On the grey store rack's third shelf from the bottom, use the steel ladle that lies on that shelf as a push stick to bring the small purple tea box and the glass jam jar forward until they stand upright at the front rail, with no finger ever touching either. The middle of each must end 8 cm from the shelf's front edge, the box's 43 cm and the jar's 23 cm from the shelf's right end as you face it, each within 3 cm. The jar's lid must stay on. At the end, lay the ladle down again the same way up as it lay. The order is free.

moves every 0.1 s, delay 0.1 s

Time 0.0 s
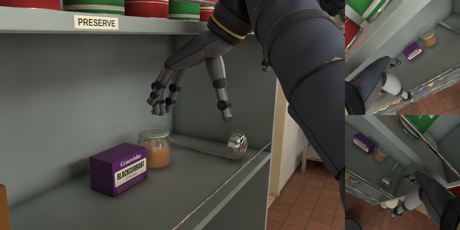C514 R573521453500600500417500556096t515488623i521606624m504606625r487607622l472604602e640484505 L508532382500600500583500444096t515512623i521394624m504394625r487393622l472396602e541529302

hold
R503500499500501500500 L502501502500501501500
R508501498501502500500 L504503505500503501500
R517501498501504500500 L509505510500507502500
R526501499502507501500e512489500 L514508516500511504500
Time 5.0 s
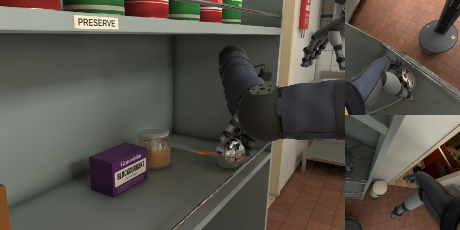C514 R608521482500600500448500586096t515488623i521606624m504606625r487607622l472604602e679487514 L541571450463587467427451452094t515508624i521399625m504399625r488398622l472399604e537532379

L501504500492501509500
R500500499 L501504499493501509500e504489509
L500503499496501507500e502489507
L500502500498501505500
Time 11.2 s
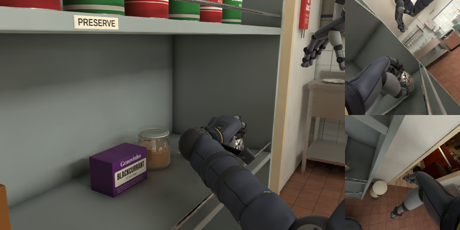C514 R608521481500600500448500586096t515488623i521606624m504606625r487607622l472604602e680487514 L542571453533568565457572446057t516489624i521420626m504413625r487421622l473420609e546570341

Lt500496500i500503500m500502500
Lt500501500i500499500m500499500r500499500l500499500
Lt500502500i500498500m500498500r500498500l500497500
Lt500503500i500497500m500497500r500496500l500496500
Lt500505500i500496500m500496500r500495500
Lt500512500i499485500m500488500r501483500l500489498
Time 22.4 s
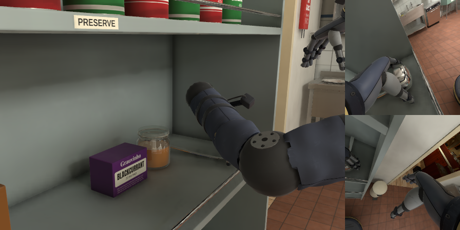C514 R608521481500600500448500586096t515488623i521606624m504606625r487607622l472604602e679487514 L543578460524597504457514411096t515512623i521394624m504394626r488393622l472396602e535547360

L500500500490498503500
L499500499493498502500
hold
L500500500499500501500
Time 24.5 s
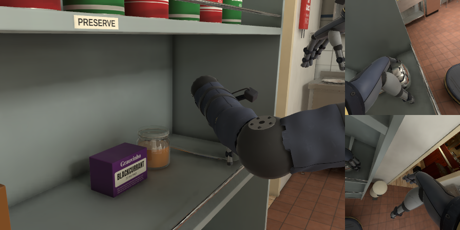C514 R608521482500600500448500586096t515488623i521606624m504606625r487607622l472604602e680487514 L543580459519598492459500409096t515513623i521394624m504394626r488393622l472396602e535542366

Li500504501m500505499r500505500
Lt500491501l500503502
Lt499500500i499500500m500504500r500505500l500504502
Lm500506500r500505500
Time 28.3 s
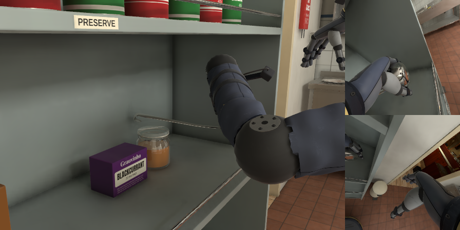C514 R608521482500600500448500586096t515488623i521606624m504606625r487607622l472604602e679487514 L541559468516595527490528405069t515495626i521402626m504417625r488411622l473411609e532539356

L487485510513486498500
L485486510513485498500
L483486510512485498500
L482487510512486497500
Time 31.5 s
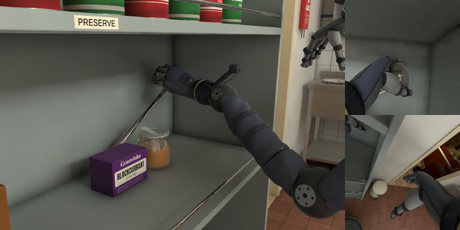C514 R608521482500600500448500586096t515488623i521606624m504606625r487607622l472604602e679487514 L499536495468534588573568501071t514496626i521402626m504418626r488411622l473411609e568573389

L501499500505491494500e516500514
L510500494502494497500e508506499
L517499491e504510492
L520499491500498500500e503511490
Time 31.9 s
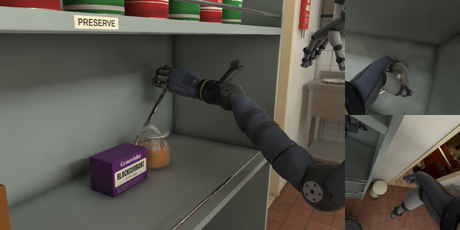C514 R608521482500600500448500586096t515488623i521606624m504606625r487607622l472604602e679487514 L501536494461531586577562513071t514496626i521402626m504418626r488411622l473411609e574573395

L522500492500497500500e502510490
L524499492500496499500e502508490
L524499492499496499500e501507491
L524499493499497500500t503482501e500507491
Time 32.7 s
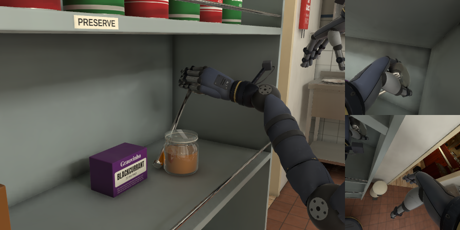C514 R607521482500600500448500586096t515488623i521606624m504606625r487607622l472604602e679487514 L519536488453530583576562520071t514495626i520402626m504417626r488411622l473411609e575581386

L524499494499497499500e496501495
L523499495500497500500e496500497
L521499495500497500500e494498497
L519500496499497500500e494497498
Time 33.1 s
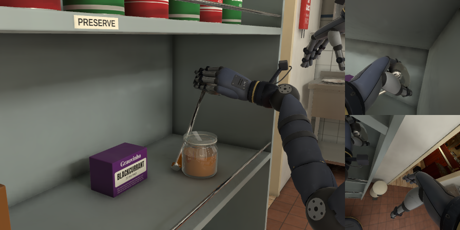C514 R608521482500600500448500586096t515488623i521606624m504606625r487607622l472604602e679487514 L529536485450530581575562523071t515495626i520402626m504417626r488411622l473411609e574581384

L516499497e495497500
L512499498500498499500e496498500
L508499498e495497500
L504499499e494496499
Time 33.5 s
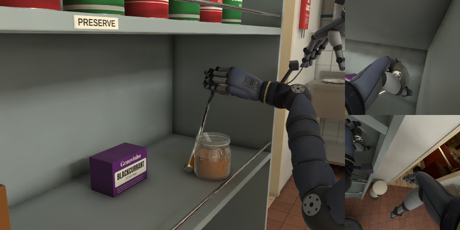C514 R608521482500600500448500586096t515488623i521606624m504606625r487607622l472604602e679487514 L535536484448530580575562525071t515495626i520402626m504417626r488411622l473411609e571580383

L502500499
hold
hold
hold
L499499501e496497501
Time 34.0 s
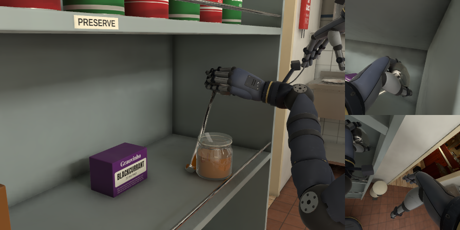C514 R607521482500600500448500586096t515488623i521606624m504606625r487607622l472604602e679487514 L536536483448531580575562525071t515495626i520402626m504417626r488411622l473411609e570579383

L496499503e490493500
L490498505499500500500e484489499
L484498505499502500500e484489496
L477496504499506501500e481491489
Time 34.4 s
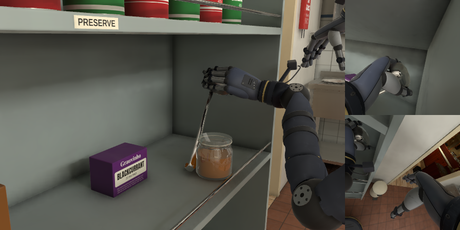C514 R608521482500600500448500586096t515488623i521606624m504606625r487607622l472604602e679487514 L533535485448531580575562524070t515495626i521402626m504418626r488411622l473411609e566576383

L471495502499510503500t500483501m501511498
L465497501500513504500
L460498501500514503500
L455501498500514502500e473484473
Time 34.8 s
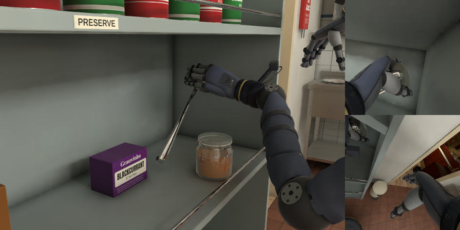C514 R608521482500600500448500586096t515488623i521606624m504606625r487607622l472604602e680487514 L520534487460530587575565513071t515496626i521402626m504418626r488411622l473411609e557573377

L452503494499512502500e476485475
L455506488496507502500
L463506484494503502500
L475505485495500502500
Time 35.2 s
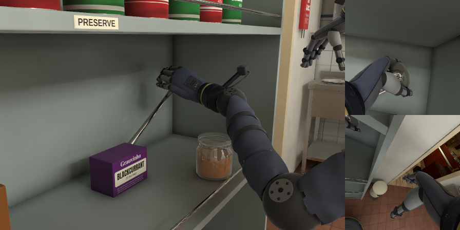C514 R607521482500600500448500586096t515488623i521606624m504606625r487607622l472604602e680487514 L502536484471532590574567500071t515496626i521402626m504418626r488411622l473411609e547567367

L486504489497499501500
L494502495
L498500499499499500500
hold
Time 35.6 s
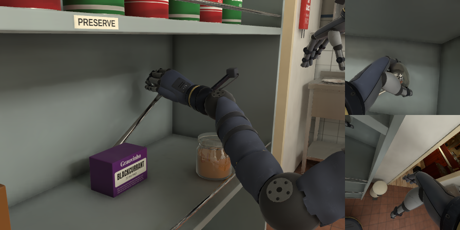C514 R608521482500600500448500586096t515488623i521606624m504606625r487607622l472604602e680487514 L496538480470535589573568498071t515496626i521402626m504418626r488411622l473411609e544564363

hold
L498501497
L495502495498499501500
L491504491497497501500
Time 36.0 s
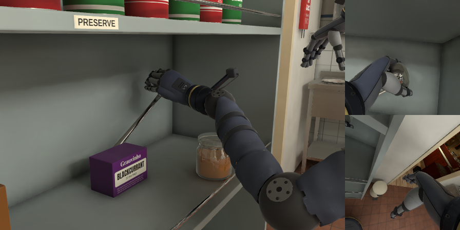C514 R608521482500600500448500586096t515488623i521606624m504606625r487607622l472604602e680487514 L495538480470536588574568498071t515496626i521402626m504418626r488411622l473411609e544564363

L488506488496496501500
L486508485495494500500e496496490
L489509484495494499500t499483501e496497490
L501505485497496499500e499501488
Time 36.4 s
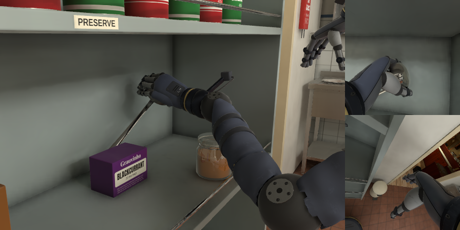C514 R607521482500600500448500586096t515488623i521606624m504606625r487607622l472604602e679487514 L490541475464541584573568499071t515496626i521402626m504418626r488411622l473411609e543563360

L513502486e501505486
L520499485e502506484
L520500484e502506482
L520499483500501500500e502505482
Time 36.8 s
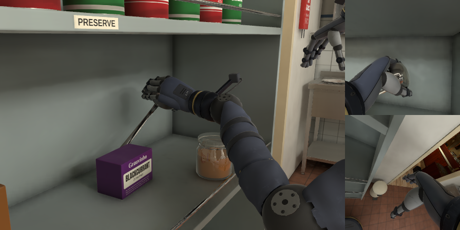C514 R608521482500600500448500586096t515488623i521606624m504606625r487607622l472604602e679487514 L495543468462542582574567499071t514496626i521402626m504417626r488411622l473411609e543565354

L520500483e502505482
L520500483e502505482
L520499483e503504482
L520499482e504504482
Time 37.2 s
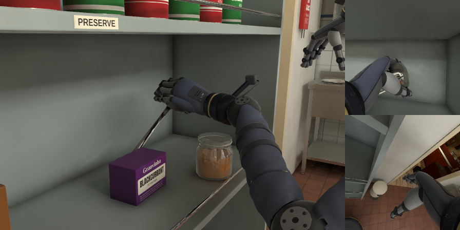C514 R607521482500600500448500586096t515488623i521606624m504606625r487607622l472604602e680487514 L503543461463542583574567499071t514496626i521402626m504417626r488411622l473411609e544567346

L520499482500501500500e504504483
L520500483e504504483
L519500483e504503484
L519500483e504503485
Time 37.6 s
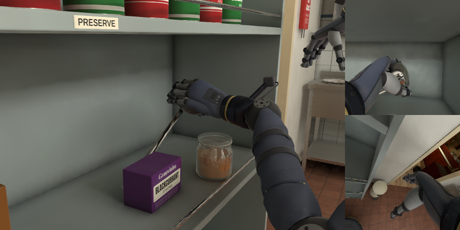C514 R608521482500600500448500586096t515488623i521606624m504606625r487607622l472604602e680487514 L512543453464542583574567498071t514496626i521402626m504417626r488411622l473411609e546569338

L519500484e504502486
L517499486e503502488
L514499487t502483501e503501489
L511500490e503501491
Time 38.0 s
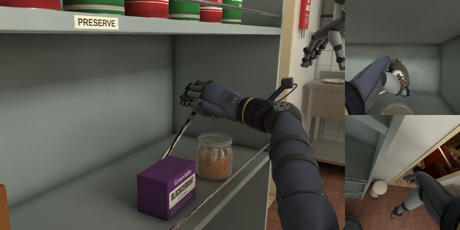C514 R608521482500600500448500586096t515488623i521606624m504606625r487607622l472604602e679487514 L519543447463542583574567498071t514496626i521402626m504417626r488411622l473411609e548570332

L509500493e502500494
L506500495
hold
L501499499
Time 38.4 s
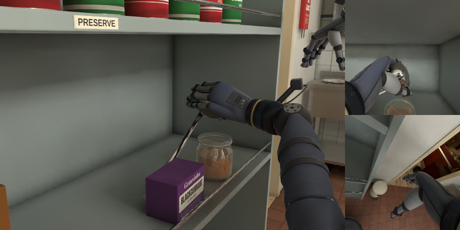C514 R608521482500600500448500586096t515488623i521606624m504606625r487607622l472604602e679487514 L522543444464542583574567498071t515496626i521402626m504418626r488411622l473411609e549571329

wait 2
L499500501
L496500503
L494499506499501501500
L495499508497503501500
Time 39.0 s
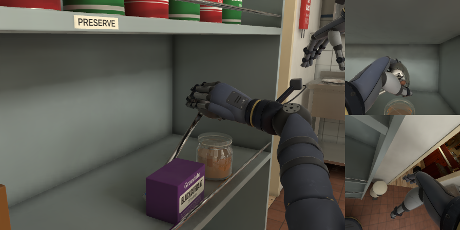C514 R608521482500600500448500586096t515488623i521606624m504606625r487607622l472604602e679487514 L522543444464542583574567498071t515496626i521402626m504418626r488411622l473411609e549571330

L502499510494508501500
L510499510492512502500t499483501i500511503
L514499510490515502500
L515499510489516502500
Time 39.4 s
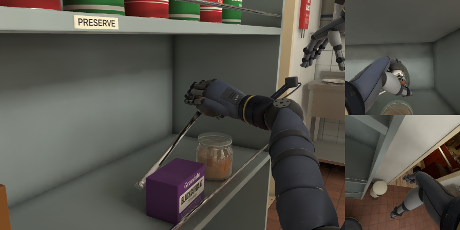C514 R607521482500600500448500586096t515488623i521606624m504606625r487607622l472604602e679487514 L523543448471548583572568485071t515496626i521401626m504418626r488411622l473411609e545566330

L515500511489516502500e484471496
L515502511489516503500i499516503m500510498e485470498
L515503511489516503500e486471499
L515504511489516503500e486470501
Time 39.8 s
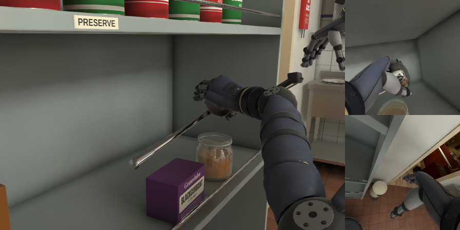C514 R607521482500600500448500586096t515488623i521606624m504606625r487607622l472604602e679487514 L530544453488560579563566459073t514496626i522399626m504418626r488411622l473411609e539555328

L514505510489516503500e487468503
L513507510489516503500e488468504
L512508510489516503500e489467506
L512509509489516504500e490465509
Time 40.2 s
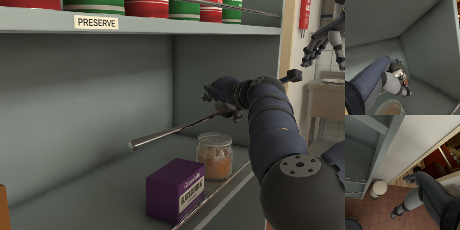C514 R608521482500600500448500586096t515488623i521606624m504606625r487607622l472604602e679487514 L536547457503572570548560436072t514496626i521401626m504418626r488411622l473411609e533542330

L512509509490516504500e491463511
L511511508490516504500t502482501i499512502m500511498
L510511508489516504500
L510511508489516504500
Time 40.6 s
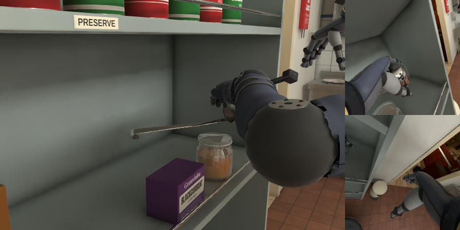C514 R608521482500600500448500586096t515488623i521606624m504606625r487607622l472604602e679487514 L542552460514582556527551419072t514496626i521401626m504418626r488411622l473411609e530527334

L510511508490515504500
L509512507490515504500
L509513507490516504500
L509513507490517504500
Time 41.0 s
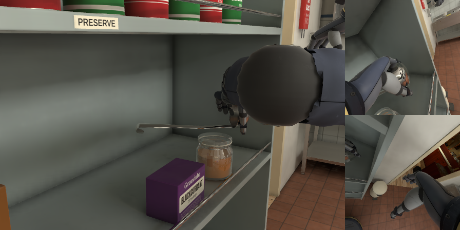C514 R608521482500600500448500586096t515488623i521606624m504606625r487607622l472604602e679487514 L545557463519590539505539408070t515496626i521402626m503418627r488411622l473411609e529515343

L508514506490517504500
L508514505490516504500
L506515503491516504500t499483501m501511498
L504516502492517504500
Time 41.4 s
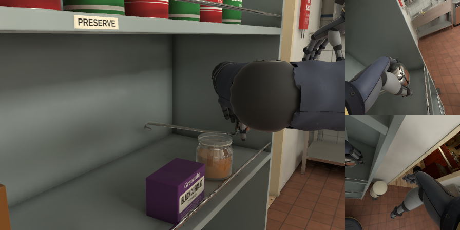C514 R607521482500600500448500586096t515488623i521606624m504606625r487607622l472604602e679487514 L549564465521596521480525405070t515496626i521402626m504418627r488411622l473411609e529520354

L502517501492516504500
L501516500492515504500
L500515499492514503500
L499514499494512502500
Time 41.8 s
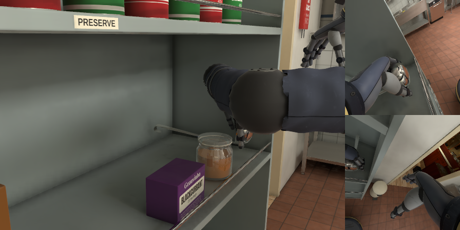C514 R607521482500600500448500586096t515488623i521606624m504606625r487607622l472604602e679487514 L550571465519598504457512410071t515496626i521402626m504418627r488411622l473411609e531524364

L499514500496508502500
L498514500
L499512500
L498509500500500500500
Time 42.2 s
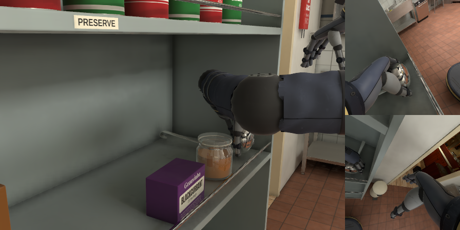C514 R608521482500600500448500586096t515488623i521606624m504606625r487607622l472604602e679487514 L550577465517598495446505416071t514496626i521402626m504418627r488411622l473411609e533527370

L499506500e500499502
L500503501e500498502
hold
hold
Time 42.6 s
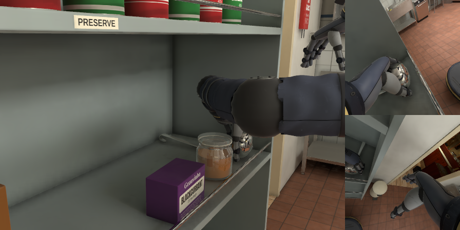C514 R608521482500600500448500586096t515488623i521606624m504606625r487607622l472604602e679487514 L549580465517598495446505416071t514496626i521402626m504418627r488411622l473411609e533528371

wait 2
L500501499t500491501i499506501m500506499l500499500
Lt501500500i500501500m500501500l500499500
Lt500501500i500499500m500499500r500498500
Lt500503500i500497500m500498500r500497500l500498499
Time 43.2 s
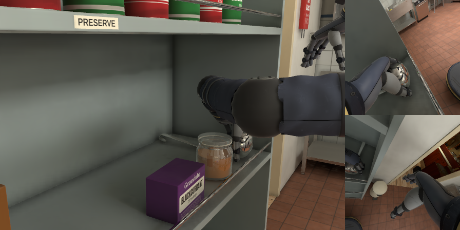C514 R608521482500600500448500586096t515488623i521606624m504606625r487607622l472604602e679487514 L549580465517599495446505416072t514497626i521402626m504417627r488411622l473410609e533528370

Lt500502500i500497500m500496500r500495500l500496499
Lt500506499i500498499m500488499r500488500l499489495
Lt501508498i499500500m500479498r500486500l500489495
Lt501510498i499500500m500481499r500489500l499489495
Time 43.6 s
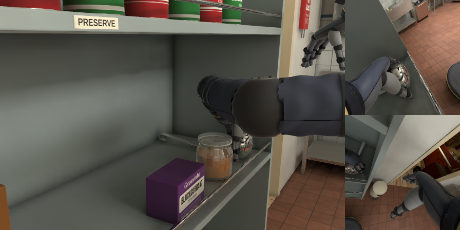C514 R608521482500600500448500586096t515488623i521606624m504606625r487607622l472604602e679487514 L549580465517599495446505416085t514503625i522395624m504412627r488405622l473407608e533528370

Lt501509497m500489499r500494500
Lt501505499i500499500
Lt501500500i500499500
Lt500498501
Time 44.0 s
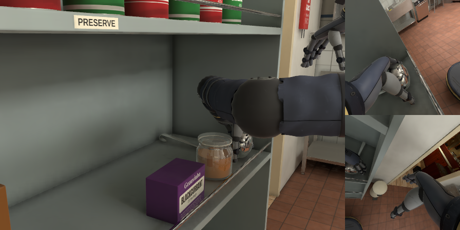C514 R608521482500600500448500586096t515488623i521606624m504606625r487607622l472604602e679487514 L549580465517599495446505416096t515515622i521394624m504394625r488393622l472396603e533528370

L500499500
L500496500
L500492500
L500488500
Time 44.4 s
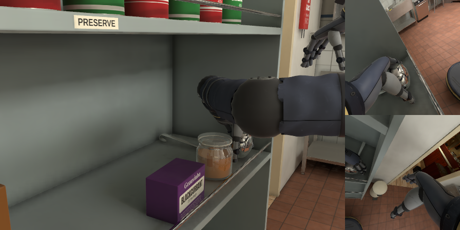C514 R608521482500600500448500586096t515488623i521606624m504606625r487607622l472604602e679487514 L549580465517598495446505416096t515513623i521394624m504394625r488393622l472396603e533528370

L500483499
L499478499
L503477497502500503500
L510479494506500507500
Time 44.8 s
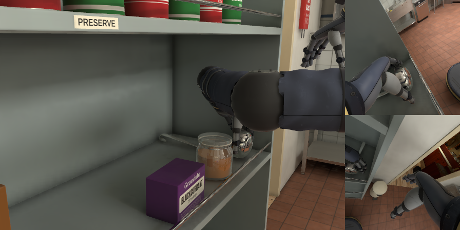C514 R608521482500600500448500586096t515488623i521606624m504606625r487607622l472604602e679487514 L549573465517599495446505416096t515513623i521394624m504394625r488393622l472396603e533525370

L518484488509500511500e492483474
L523488481510500513500e493479467
L526490476510500515500
L526490473509499515500
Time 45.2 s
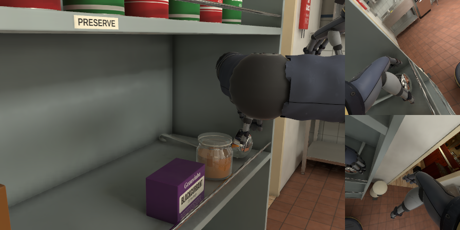C514 R608521482500600500448500586096t515488623i521606624m504606625r487607622l472604602e679487514 L555566460502600506445507417096t515513623i521394624m504394625r488393622l472396603e530517360

L527488472508499516500
L527487472507500516500
L526488474506500515500
L522489477505500514500
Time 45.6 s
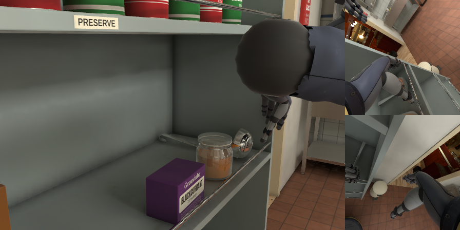C514 R608521482500600500448500586096t515488623i521606624m504606625r487607622l472604602e680487514 L565561449479596519445504417096t515513623i521394624m504394625r488393622l472396603e529507348

L516491482504500511500e502486492
L510494488503500507500
L506497494501500504500
L503499498
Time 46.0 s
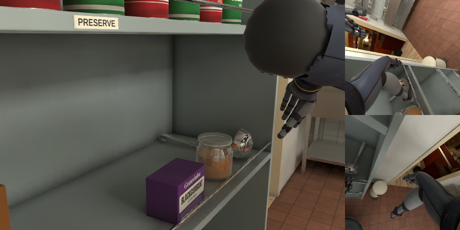C514 R608521481500600500448500586096t515488623i521606624m504606625r487607622l472604602e679487514 L572557441463590525444501417096t515513623i521394624m504394625r488393622l472396603e530502344

hold
hold
hold
hold
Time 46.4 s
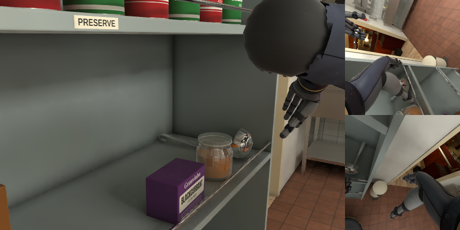C514 R608521482500600500448500586096t515488623i521606624m504606625r487607622l472604602e679487514 L572556441462589525444500417096t515513623i521394624m504394625r488393622l472396603e530501345

hold
hold
hold
hold
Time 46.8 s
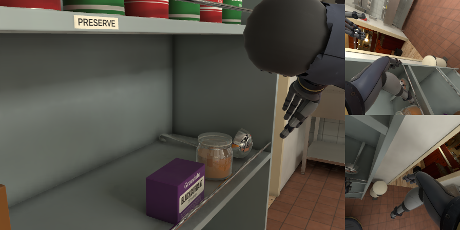C514 R608521482500600500448500586096t515488623i521606624m504606625r487607622l472604602e679487514 L572556441462589525444500417096t515513623i521394624m504394625r488393622l472396603e530501345

hold
hold
hold
hold
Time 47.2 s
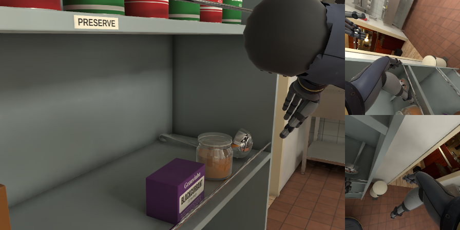C514 R608521482500600500448500586096t515488623i521606624m504606625r487607622l472604602e679487514 L572556441462589525444500417096t515513623i521394624m504394625r488393622l472396603e530501345

done
